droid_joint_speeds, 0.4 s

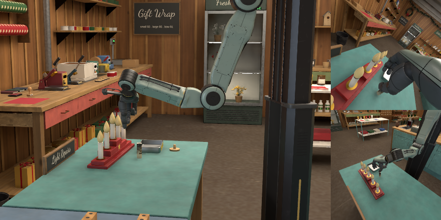R joints 12 12 96 -47 -99 77, 530 -254 172, 1 -18 -98, -17 -97 17, 39, tips 19 27 149, 30 85 150, 8 85 150, -13 48 79. Torso joints 823. Camera 703 1741 567, -17 -97 -17, -98 17 0

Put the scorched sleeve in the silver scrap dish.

[0.00, -0.55, 0.11, -0.27, 0.68, -0.01, 0.66, 0.000, 0.000, 0.000, 0.000, 0.000, 0.000, 0.000, 0.000, 0.000, 0.000, 0.000, 0.000, 0.000]
